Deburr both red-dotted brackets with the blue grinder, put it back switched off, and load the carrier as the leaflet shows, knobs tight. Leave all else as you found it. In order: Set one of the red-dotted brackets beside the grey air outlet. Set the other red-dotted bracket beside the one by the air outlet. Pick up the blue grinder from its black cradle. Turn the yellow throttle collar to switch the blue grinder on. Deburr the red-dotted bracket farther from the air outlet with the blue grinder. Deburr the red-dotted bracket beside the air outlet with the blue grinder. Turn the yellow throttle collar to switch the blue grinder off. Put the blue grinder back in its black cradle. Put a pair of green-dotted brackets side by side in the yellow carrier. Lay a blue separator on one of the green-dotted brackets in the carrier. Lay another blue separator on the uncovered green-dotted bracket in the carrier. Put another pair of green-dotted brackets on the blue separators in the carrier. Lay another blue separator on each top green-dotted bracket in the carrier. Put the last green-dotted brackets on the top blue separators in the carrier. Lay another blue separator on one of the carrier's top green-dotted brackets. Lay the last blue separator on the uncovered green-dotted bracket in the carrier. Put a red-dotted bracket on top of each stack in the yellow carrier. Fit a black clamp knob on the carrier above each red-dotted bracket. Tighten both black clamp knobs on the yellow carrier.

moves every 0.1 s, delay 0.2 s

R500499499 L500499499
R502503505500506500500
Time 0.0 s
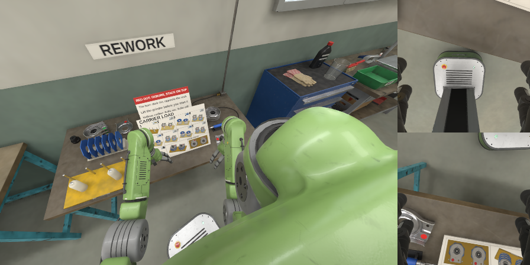C553 R536663339500600500418500443126t518426647i518574647m482574647r482426647e535628267 L447666327500600500582500557126t518574647i518426647m482426647r482574647e452618251

R505508514500516500500e500504514
R509512524500527500500e501504521
R511515530500534500500e501505526 L500500499
R512517532501536500500
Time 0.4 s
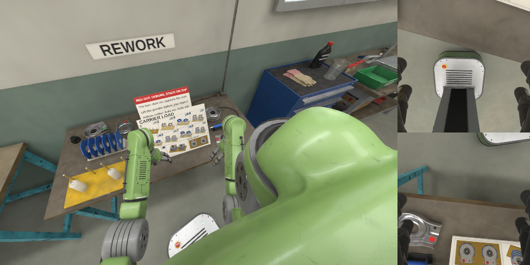C552 R538666345500600499408500461126t518426647i518574647m482574647r482426647e535629273 L447666327500600500582500557126t518574647i518426647m482426647r482574647e452618252

R512516531501535500500e503508528
R512515531501534499500
R511515530501534499500
R511515530501534500500
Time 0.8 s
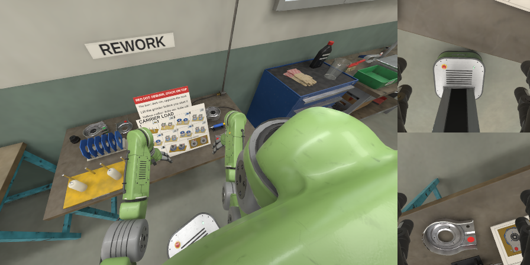C553 R543672357500600499400500505126t518426647i518574647m482574647r482426647e536631282 L447665327500600500582500557126t518574647i518426647m482426647r482574647e452618251

R511515529501533500500
R511515529501532499500
R510514529502532499500
R510514528502532500500
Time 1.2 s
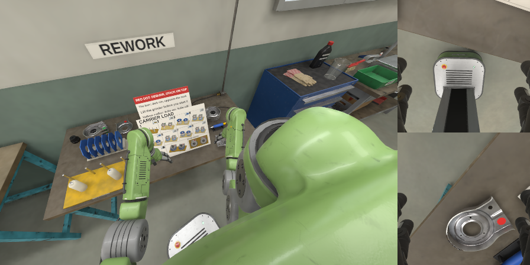C553 R548680371500600499417501556126t518426647i518574647m482574647r482426647e538634297 L447665327500600500582500557126t518574647i518426647m482426647r482574647e452618251

R511514528501533500500
R511515529501533500500
R511516529501533500500
R510517526501529499500
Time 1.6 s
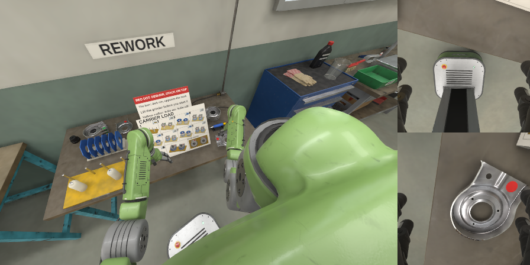C553 R552686384500600499452501588126t518426647i518574647m482574647r482426647e541632309 L447665326500600500582500557126t518574647i518426647m482426647r482574647e452618251

R508519521502524499500
R504515513502516500500
hold
hold
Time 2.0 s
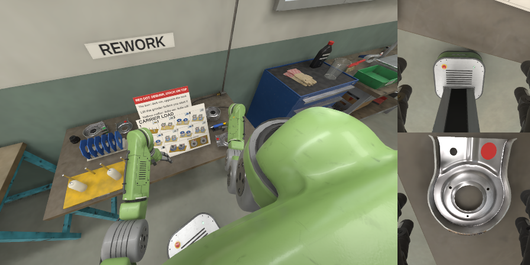C553 R556694393500600499485501599126t518426647i518574647m482574647r482426647e543629317 L447665326500600500582500557126t518574647i518426647m482426647r482574647e452618250

R500499498
hold
R500501499t500503500i500497500m500497500r500503500
R499507500t500505500i500495500m500495500r500505500
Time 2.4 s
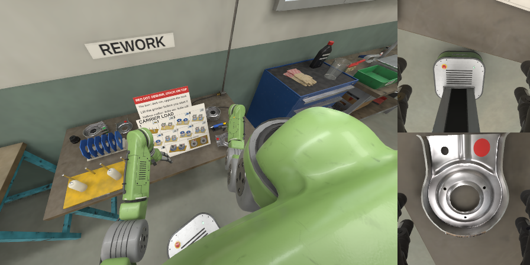C553 R556694394500600500486500599126t518426647i518574647m482574647r482426647e543629317 L447665326500600500582500557126t518574647i518426647m482426647r482574647e452618251

R499514500t500505500
R499515499t500504500i500496500m500496500r500504500
R499512498t500503500i500496500m500496500r500504500
R499506499t500503500i500496500m500496500r500504500
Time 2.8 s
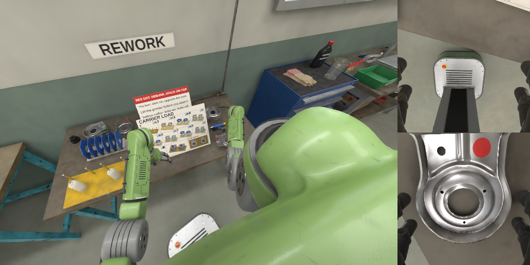C553 R556699394500600500486500599121t518432647i518569647m482569647r482431647e543629318 L447665326500600500582500557126t518574647i518426647m482426647r482574647e452618251

R500503499t500503500i500496500m500496500r500504500
Rt500503500i500496500m500496500r500499500
Rt500502501i500495501m500495501r500505501
Rt500510503i500483503m500483503r500518503
